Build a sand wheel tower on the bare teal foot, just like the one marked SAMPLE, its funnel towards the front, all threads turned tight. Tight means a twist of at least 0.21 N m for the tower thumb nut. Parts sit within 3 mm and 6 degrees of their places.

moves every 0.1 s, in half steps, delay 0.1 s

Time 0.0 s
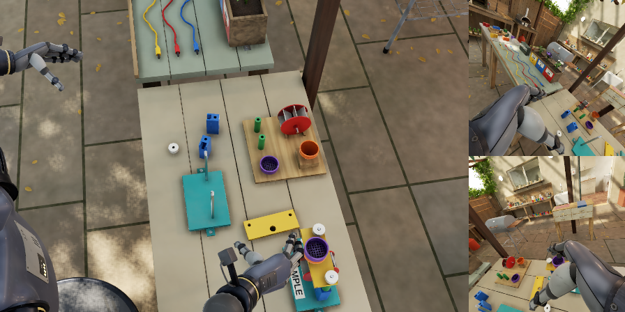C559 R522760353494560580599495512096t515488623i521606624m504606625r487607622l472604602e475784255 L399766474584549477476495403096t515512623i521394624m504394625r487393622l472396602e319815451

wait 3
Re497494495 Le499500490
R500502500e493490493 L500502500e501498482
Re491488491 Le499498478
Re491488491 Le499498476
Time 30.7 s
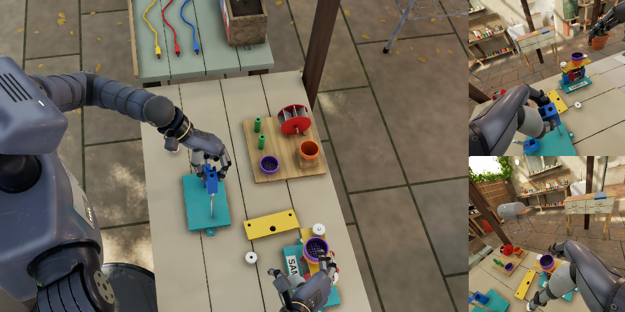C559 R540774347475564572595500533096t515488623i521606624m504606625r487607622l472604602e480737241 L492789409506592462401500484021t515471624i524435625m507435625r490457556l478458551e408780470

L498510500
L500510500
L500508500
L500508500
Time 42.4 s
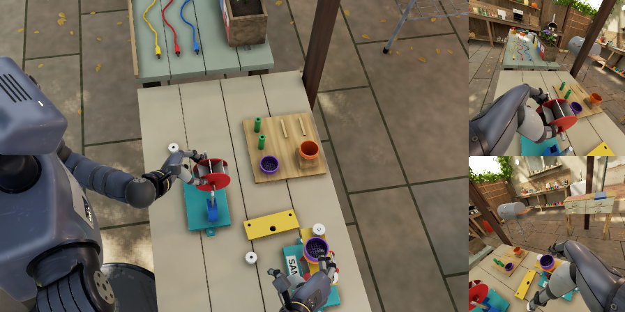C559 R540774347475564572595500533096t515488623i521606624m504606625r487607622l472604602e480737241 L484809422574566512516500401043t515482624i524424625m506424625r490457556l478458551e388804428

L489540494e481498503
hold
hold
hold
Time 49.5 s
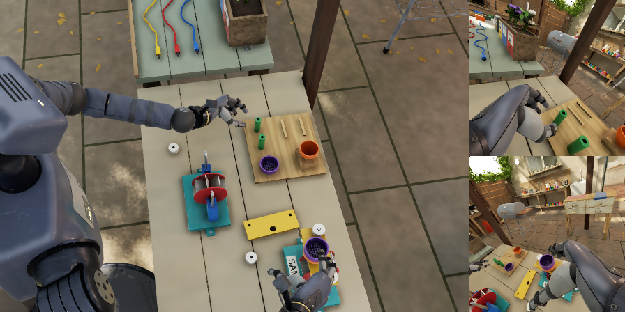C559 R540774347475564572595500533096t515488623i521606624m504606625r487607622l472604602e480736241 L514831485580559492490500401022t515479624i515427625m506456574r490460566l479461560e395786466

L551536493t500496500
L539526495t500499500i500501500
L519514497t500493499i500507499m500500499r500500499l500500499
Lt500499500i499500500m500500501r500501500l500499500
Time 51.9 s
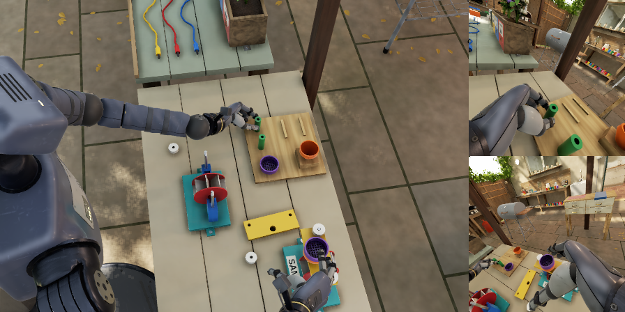C559 R540774347475564572595500533096t515488623i521606624m504606625r487607622l472604602e480736241 L524838484580559491490500401004t515466624i517438626m506456565r490459557l479459552e406789460

hold
hold
L500476500r500498499
L498450498e488484527
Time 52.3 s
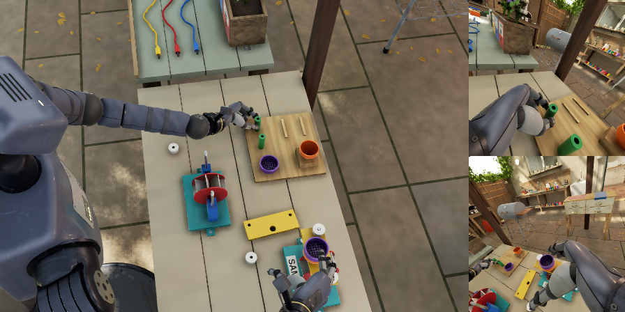C559 R540774347475564572595500533096t515488623i521606624m504606625r487607622l472604602e480736241 L524838484580559492490500401004t515466624i517438626m506455563r490459557l478458551e406789460

L488430486500510500500e469472544
L474420470500520500500t504480492e452464554
L460418456500524500500e442462552
L449424444500522500500e441462544
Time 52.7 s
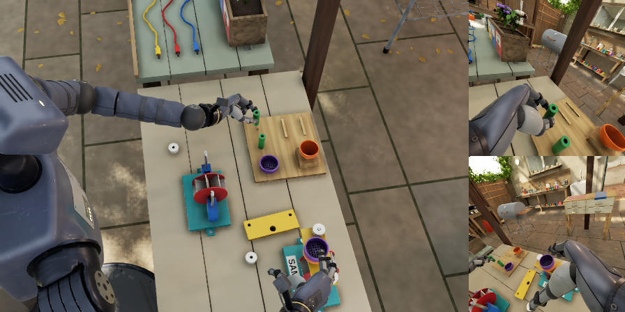C559 R540774347475564572594500533096t515488623i521606624m504606625r487607622l472604602e480737241 L521825481580559486483500401004t515466624i518438626m506455563r490457556l478458551e400784468

L445430436500518500500e445464535
L445432432500518500500e449464529
L443438431500518500500e452466525
L441440431500516498500e454466524
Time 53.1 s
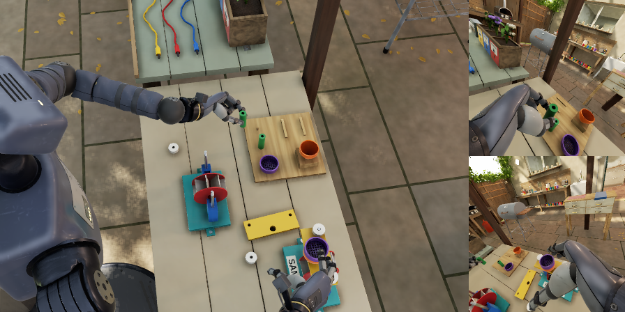C559 R540774347475564572594500533096t515488623i521606624m504606625r487607622l472604602e480736241 L510809467577559475469500405004t516466624i518438626m506455563r490457556l478458551e388776476

L439444429498516498500
L438450426498518500500
L439456429500520500500
L441466431500522500500
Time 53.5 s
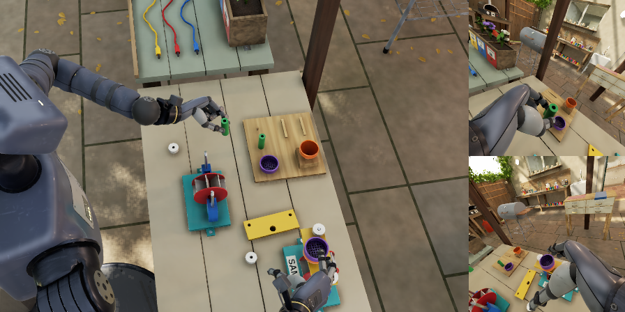C559 R540774347475564572594500533096t515488623i521606624m504606625r487607622l472604602e480737241 L497797452573559466458500409004t516466624i518438626m506455563r490457556l478458551e379770481

L451490445500524500500e469464516
L465510461498524500500
L482512481
L495506495500506500500
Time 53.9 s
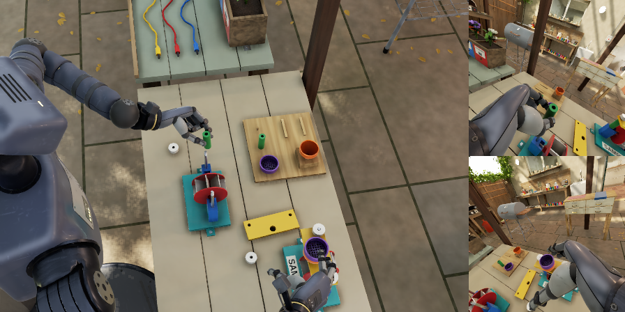C559 R540774347475564572595500533096t515488623i521606624m504606625r487607622l472604602e480737241 L486794439567559455444500417004t516466624i518438626m506455563r490457556l478458551e372763483

hold
hold
hold
L500500500t504480493
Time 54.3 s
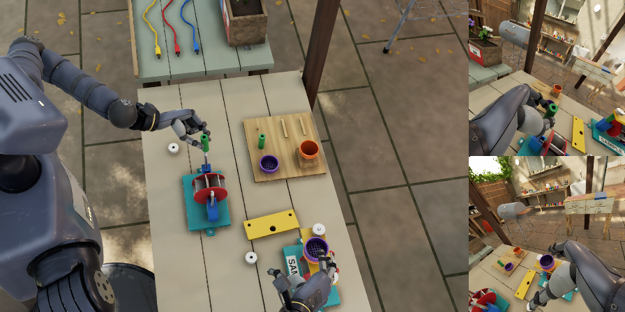C559 R540774347475564572595500533096t515488623i521606624m504606625r487607622l472604602e480737241 L485794438566559453441500419004t516466624i518438626m506455563r490457556l478458551e371762484

L500502500
L500506500
L500510498
L500510498
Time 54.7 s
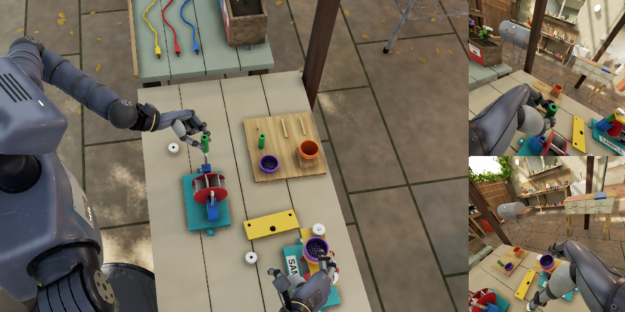C559 R540774347475564572595500533096t515488623i521606624m504606625r487607622l472604602e480737241 L485795438566559453441500419004t518466624i518439625m506455563r490457556l478458551e371762483

L500508500
L500508502
L500508500
L500508500
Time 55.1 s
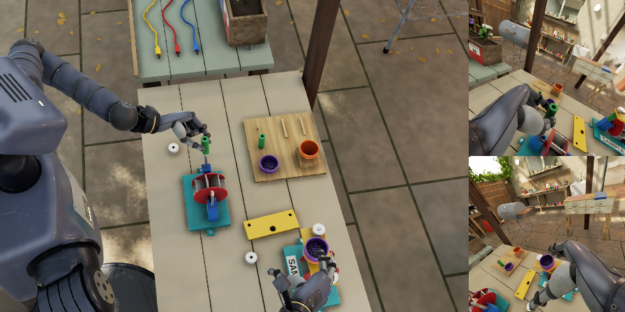C559 R540774347475564572595500533096t515488623i521606624m504606625r487607622l472604602e480737241 L485797438566559453442500419004t518466624i518439625m506455563r490457556l478458551e371763483

L500506500
hold
L500500500
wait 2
L500516500
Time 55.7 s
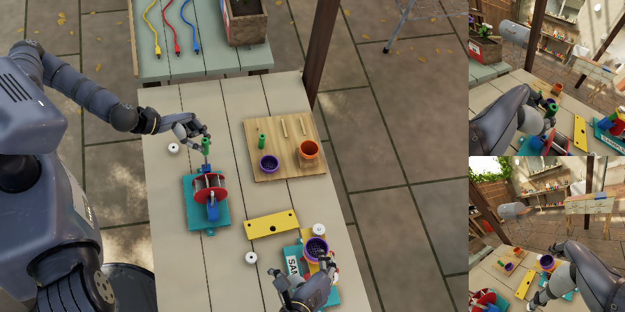C559 R540774347475564572595500533096t515488623i521606624m504606625r487607622l472604602e480737241 L486798438566559453441500419004t518466624i518439625m506455563r490457556l478458551e371764482

L500536500
L498554500
L498564500
L500564498e497528477
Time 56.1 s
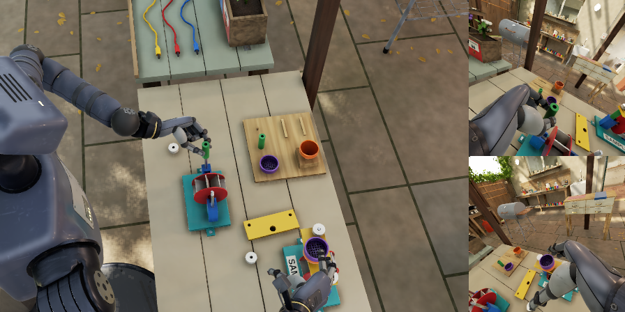C559 R540774347475564572595500533096t515488623i521606624m504606625r487607622l472604602e480737241 L485805439566559453441500419004t518466624i518439625m506455563r490457556l478458551e370767480

L500556500e499524482
L498544500e498520484
L498532500
L500516500
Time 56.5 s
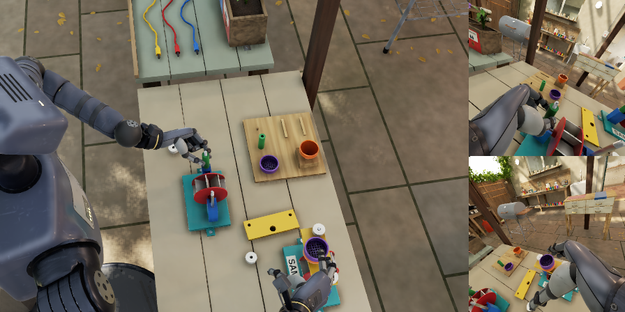C559 R540774347475564572595500533096t515488623i521606624m504606625r487607622l472604602e480737241 L485817438566559453441500419004t518466624i518439625m506455563r490457556l478458551e369773475

L500506500
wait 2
Lt500489497i500510497
Lt499500500i500501500
Lt500501500i500499500
Lt500502500i500497500
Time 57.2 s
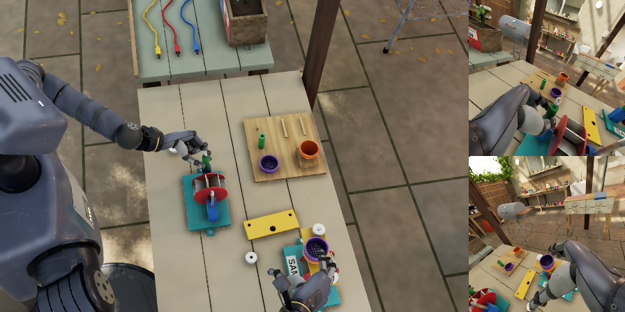C559 R540774347475564572595500533096t515488623i521606624m504606625r487607622l472604602e480737241 L485819438566559453441500419006t517468625i517438626m506455563r490457556l478458551e369774474

Lt500503500i500497500
Lt500504500i500497500
Lt500504500i500499500m500501502r500501502l500501501
Lt499503500i499499500m500501506r500502504
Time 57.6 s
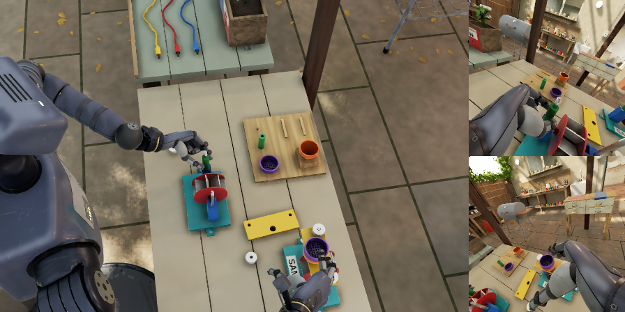C559 R540774347475564572595500533096t515488623i521606624m504606625r487607622l472604602e480737241 L485820438566559453441500419012t517471625i517434626m506455563r490457556l478458551e369774474

Lt498501500i498500500m500502507r500503505l501502505
Lm500501507r500501506l501501504
L493494505t499504500i499496500m500500502
L482482512m500500502r500500504l500500502
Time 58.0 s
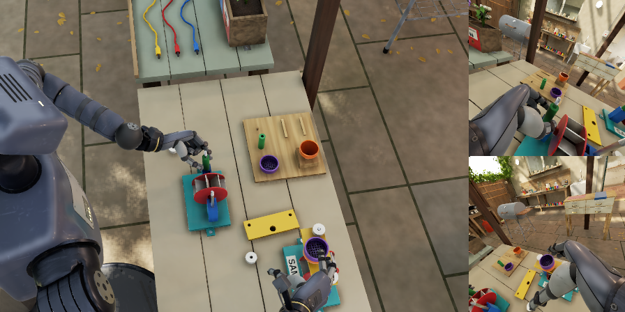C559 R540774347475564572595500533096t515488623i521606624m504606625r487607622l472604602e480737241 L485819438566559453441500419013t516473625i515433626m506458571r490460562l479460556e369774474

L471472522m500500502r500500502
L459464531r500500502l500500502
L464468525m500499502
L482484512l500500502
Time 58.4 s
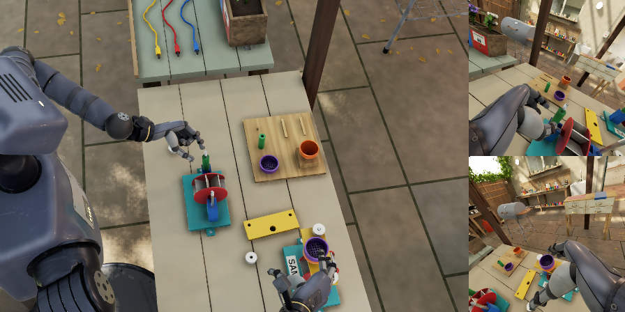C559 R540774347475564572594500533096t515488623i521606624m504606625r487607622l472604602e480737241 L478813444566559453442500419018t515477625i515430626m506457573r490459565l478461558e364766478

hold
hold
hold
hold
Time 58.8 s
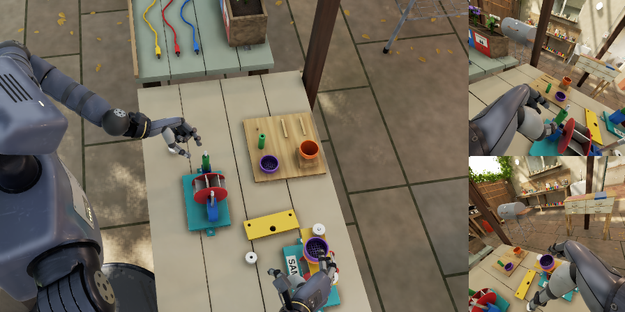C559 R540774347475564572595500533096t515488623i521606624m504606625r487607622l472604602e480737241 L477812444566559453441500419019t515477625i515429626m506457574r490459566l478461559e362762480

hold
L498500498
hold
hold
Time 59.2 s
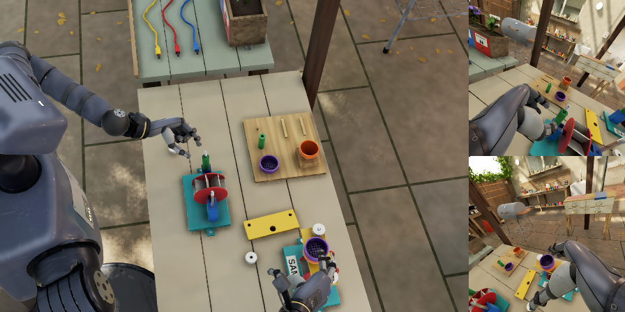C559 R540774347475564572595500533096t515488623i521606624m504606625r487607622l472604602e480737241 L477812444566559453441500419019t515477625i515429626m506457574r490459566l478461559e362762480

hold
L514490528503492505500t500502500i500498500
L531482555505484509500
L552494562505484509500e544504514
L566514558505488509500e554522506
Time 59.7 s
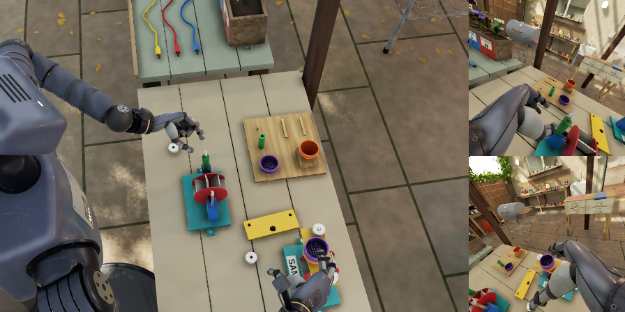C559 R540774347475564572595500533096t515488623i521606624m504606625r487607622l472604602e480737241 L480810450566562458446500416021t515478625i515428626m506456574r490459566l478461559e365762481

L573524553503490507500e559536496
L574530549503490505500e562540491
L574534545503490505500e566540487
L575538541503490507500e571538482
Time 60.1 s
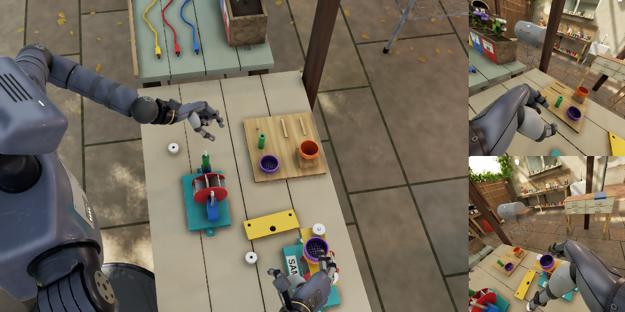C559 R540774347475564572595500533096t515488623i521606624m504606625r487607622l472604602e480737241 L495815462566566465453500412022t515479625i515428626m506456574r490459566l478461559e377768481

L576542533503490507500e574538478
L575542529503488507500e574536474
L564542517503488507500e569534469
L552538505503490507500e559528470
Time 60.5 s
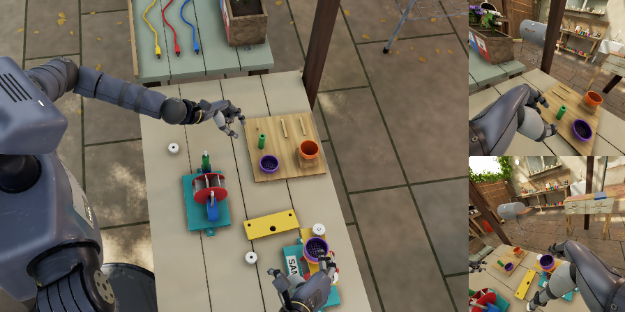C559 R540774347475564572595500533096t515488623i521606624m504606625r487607622l472604602e480737241 L512824470566570471460499408022t515479625i515428626m506456574r490459566l478461559e393776477

L528524500503494505500
hold
hold
hold
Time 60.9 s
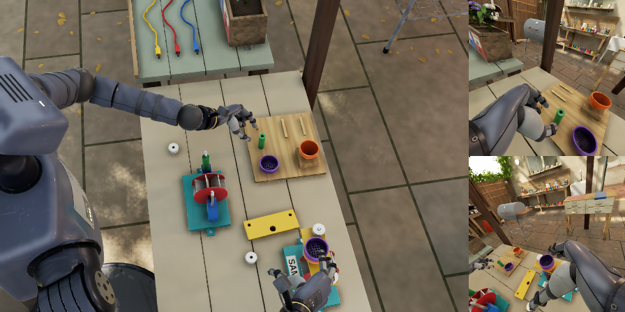C559 R540774347475564572595500533096t515488623i521606624m504606625r487607622l472604602e480737241 L519830471565572475464500407022t515479625i515428626m506456574r490459566l478461559e401780473

L519522495t500496500i500504500
L538542487t500493499i500507499l501500500
L541544484t500497500i500504500
L530532488
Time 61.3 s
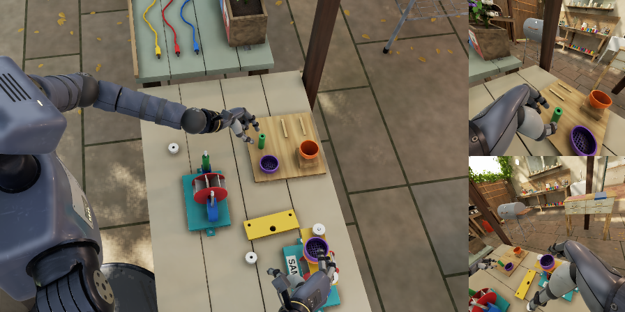C559 R540774347475564572595500533096t515488623i521606624m504606625r487607622l472604602e480737241 L523834470565572475464500407017t515475624i515431626m506456574r490459566l478461559e405783469

L515516494
L504504499
hold
Lt500496500i500506500
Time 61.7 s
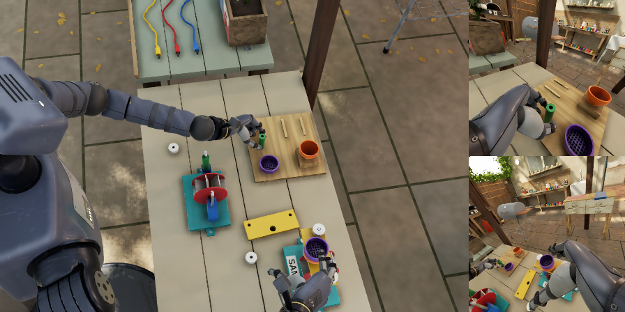C559 R540774347475564572595500533096t515488623i521606624m504606625r487607622l472604602e480737241 L527838468565572475464500407016t515475625i515432626m506456574r490459566l479460559e410785465

Lt500495500
Lt500495500i500507500
Lt500495500i501507500
Lt500495500i500501500
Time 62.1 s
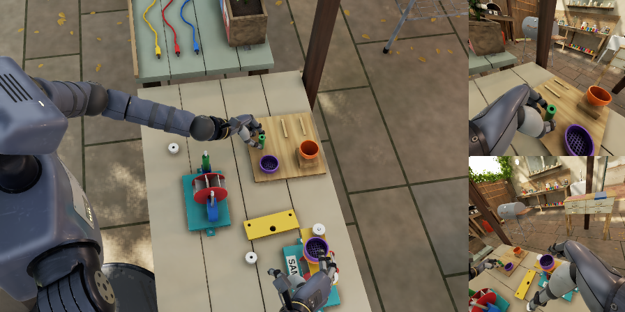C559 R540774347475564572595500533096t515488623i521606624m504606625r487607622l472604602e480737241 L527838468565572475464500407009t515471625i515437626m506456574r490459566l479461559e410785465

Lt500498500i501505499
Lt500492497i501512496m500500499r500500499l500500499
Lt501485495i503520493m500500497r500500497l500500497
Lt502480492i504522491
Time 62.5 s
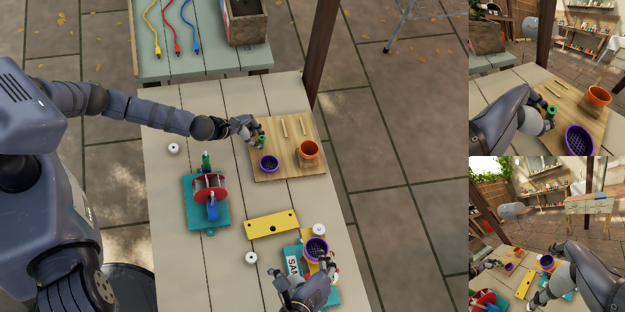C559 R540774347475564572595500533096t515488623i521606624m504606625r487607622l472604602e480737241 L527838468565572475465500407006t515469625i516439626m506456574r490459566l479461559e410785465

Lm500500497r500500497l501500497
Lt503480493i503522491m500500497r500500497
Lm500500497l500499498
Lm500500497r500500497l500500498
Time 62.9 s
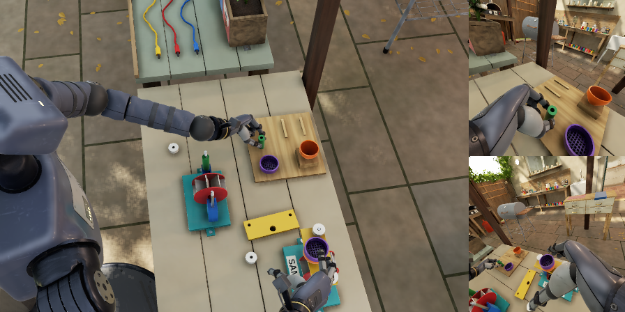C559 R540774347475564572595500533096t515488623i521606624m504606625r487607622l472604602e480737241 L527838468565572475464500407005t514468624i519441626m507456570r490460562l479460556e410785465

hold
Lt504480493m500500497r500499497l500499498
L500498502
Lt505480493m500500497r500499498l500499498
hold
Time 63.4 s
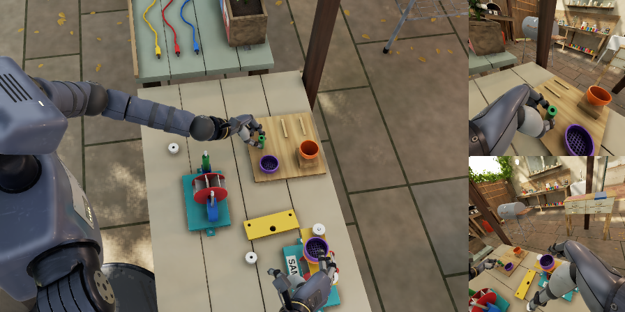C559 R540774347475564572595500533096t515488623i521606624m504606625r487607622l472604602e480737241 L527838468565572475464500407005t515468624i519441626m507456566r490459558l479459553e410785465

Lm500499498r499499499l500499499
hold
hold
L500478500
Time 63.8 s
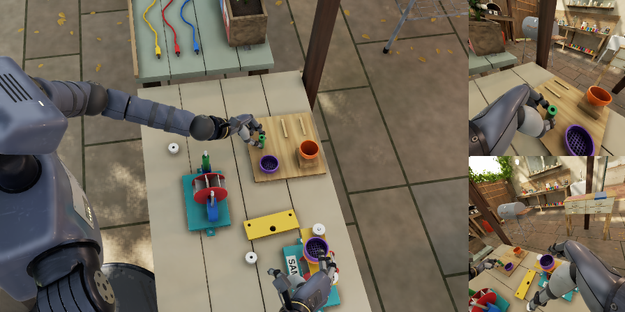C559 R540774347475564572595500533096t515488623i521606624m504606625r487607622l472604602e480737241 L527838468565572475464500407005t516468624i519441626m507455563r490458557l478458551e410785466

L498452498t505480493r500499499e495482521
L490432482e486480526
L477426462e479484521
L465426445e476492515
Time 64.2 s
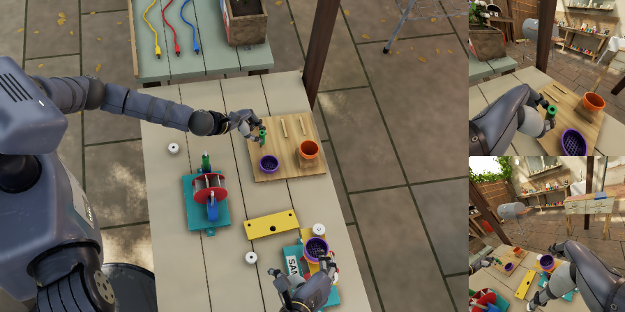C559 R540774347475564572595500533096t515488623i521606624m504606625r487607622l472604602e480737241 L526829467565572475465500406005t517468624i519441626m507455563r490457556l478458551e408782469

L461430434e477496509
L456436427e481502503
L454440425e484506498
L453446421e491510491
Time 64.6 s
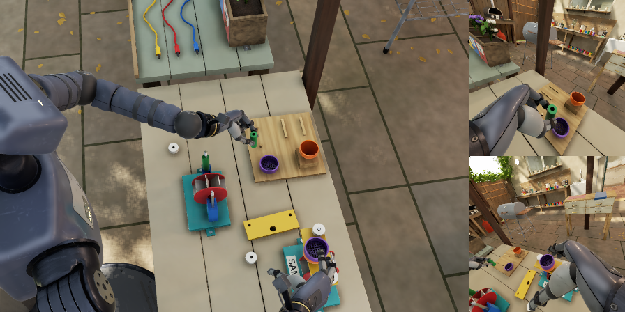C559 R540774347475564572595500533096t515488623i521606624m504606625r487607622l472604602e480737241 L518814454565572476465500406006t518468624i519441626m507455563r490457556l478458551e403781471

L453446419e498512486
L453450417e503516480
L453452417498500500500e510520475
L451456416e515526468
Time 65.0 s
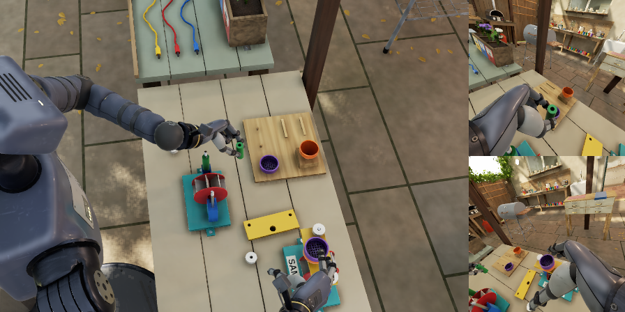C559 R540774347475564572594500533096t515488623i521606624m504606625r487607622l472604602e480736241 L508802436565572475465500406006t518468624i519441626m507455563r490457556l478458551e402783469

L450460414e520528460
L452466414500500500500t504479493e523530455
L455476421e521528450
L463496436e510526459
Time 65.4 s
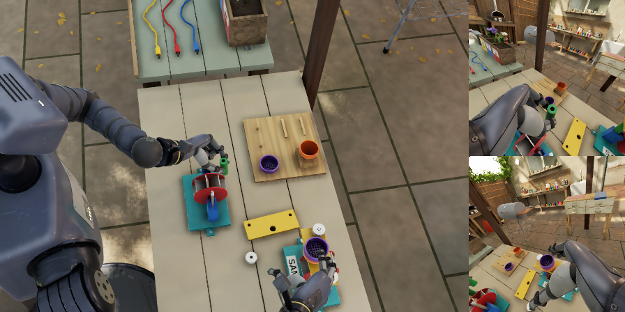C559 R540774347475564572595500533096t515488623i521606624m504606625r487607622l472604602e480737241 L497793418565572475465500406006t518468624i519441626m507455563r490457556l478458551e405789461

L474512454e500518470
L486512474
hold
hold
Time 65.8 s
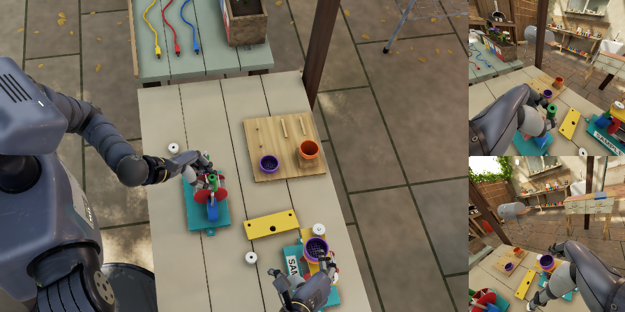C559 R540774347475564572595500533096t515488623i521606624m504606625r487607622l472604602e480737241 L491794408565572475465500406005t519468624i519441626m507455563r490457556l478458551e406793454

hold
L500506500502500502500
L498512500503500507500
L498512500
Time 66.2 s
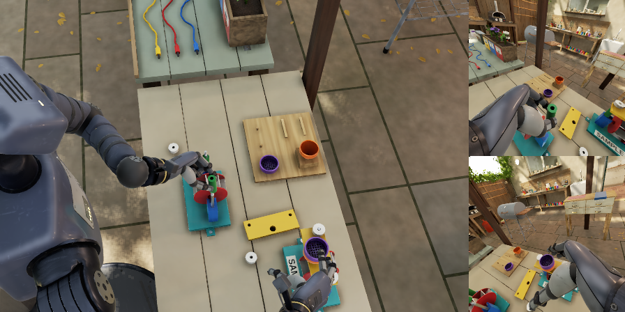C559 R540774347475564572595500533096t515488623i521606624m504606625r487607622l472604602e480737241 L491795408564573476465500406005t519468624i519441626m507455563r490457556l478458551e406793454

L500510500502500502500
L500510502
L500508500
L500508500
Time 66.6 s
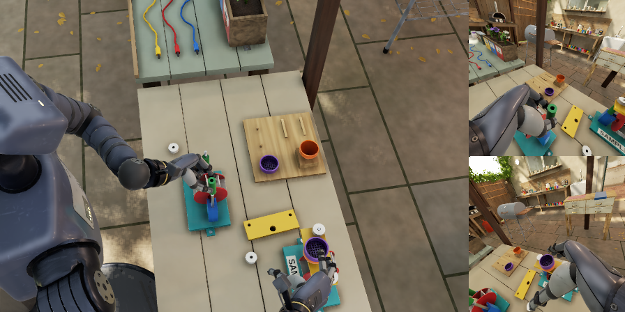C559 R540774347475564572595500533096t515488623i521606624m504606625r487607622l472604602e480737241 L491797408563574477465500406005t519468624i519441626m507455563r490457556l478458551e406794453

L500508500
hold
hold
hold
L498516500
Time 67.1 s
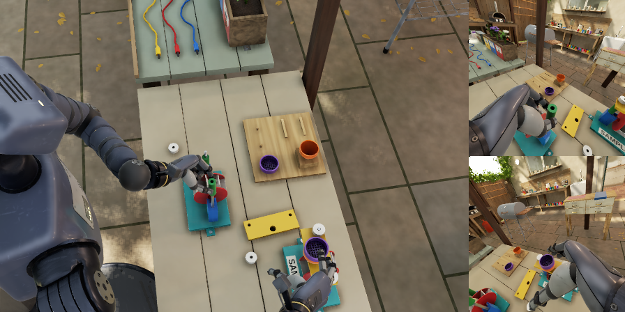C559 R540774347475564572595500533096t515488623i521606624m504606625r487607622l472604602e480737241 L491799408563574477465500406005t519468624i519441626m507455563r490457556l478458551e405794453

L500534500
L500552500e479500507
L500564500e477500507
L500564502e477502503
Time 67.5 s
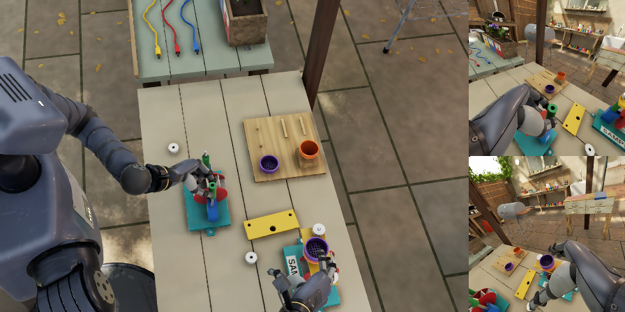C559 R540774347475564572595500533096t515488623i521606624m504606625r487607622l472604602e480737241 L491805408563574477465500406005t519468624i519441626m507455563r490457556l478458551e402794454

L500556502t501480493e482502501
L498544500e488502500
L500532500e492500499
L500516500
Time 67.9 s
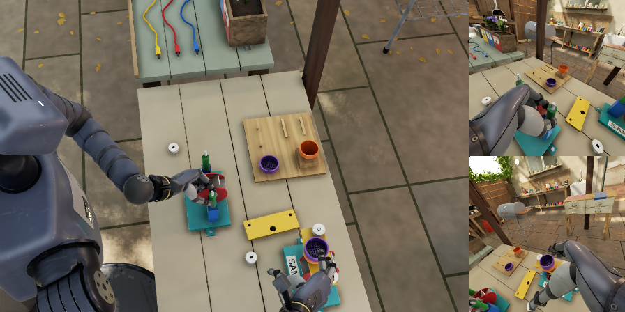C559 R540774347475564572595500533096t515488623i521606624m504606625r487607622l472604602e480737241 L491817408563574477465500406005t519468624i519441626m507455563r490457556l478458551e398794454

hold
hold
hold
Lt501485495i500518493
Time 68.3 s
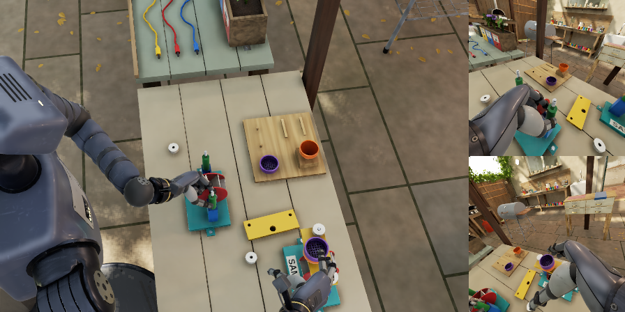C559 R540774347475564572595500533096t515488623i521606624m504606625r487607622l472604602e480737241 L491819408563574477465500406005t519468624i519441626m507455563r490457556l478458551e398794454

Lt500495499i499506498
Lt500501500i501499500
Lt500502500i501498500
Lt500503500i501497500
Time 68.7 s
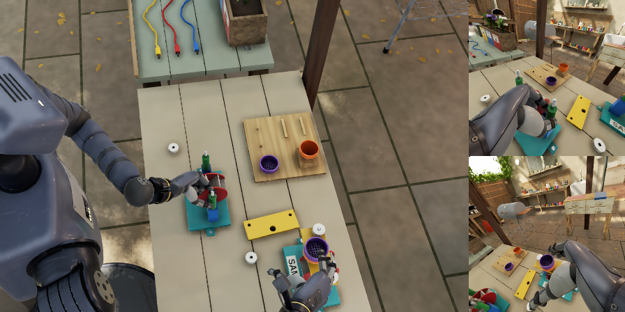C559 R540774347475564572595500533096t515488623i521606624m504606625r487607622l472604602e480737241 L491819408563574477465500406007t519470624i518440626m507455563r490457556l478458551e398794454

Lt500504500i500496500
Lt498504500i499494500m500501505r500502504l501502503
Lt497501500i497496500m500502507r500501504l500501503
Li497498499m500502507r500502507l501502505
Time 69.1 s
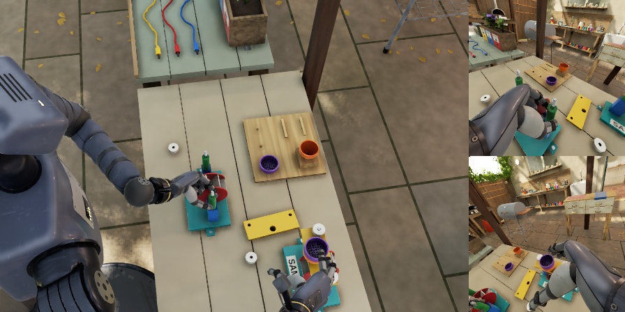C559 R540774347475564572595500533096t515488623i521606624m504606625r487607622l472604602e480737241 L491820408563574477465500406014t519474624i518435626m507456564r490458557l478458552e398794454

Lt498499500m500500506l500501503
L498496502t499503500i499497500m500500502r500501505
L487480506m500500502r500500502l500500502
L472462510m500499502r500500502
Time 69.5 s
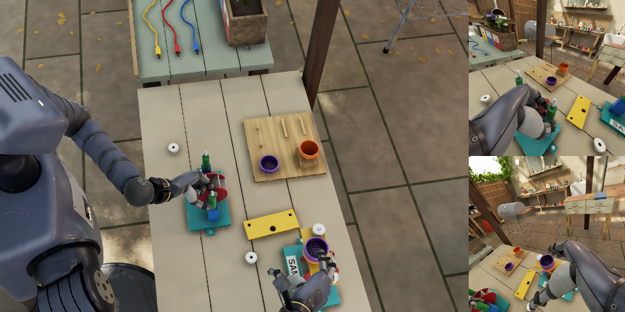C559 R540774347475564572595500533096t515488623i521606624m504606625r487607622l472604602e480737241 L491819408563574477465500406015t516474624i515432625m507457572r490460564l478460556e398794454

L464438513
L464428513l500500501e495488521
L479452509
L493484503l501500501
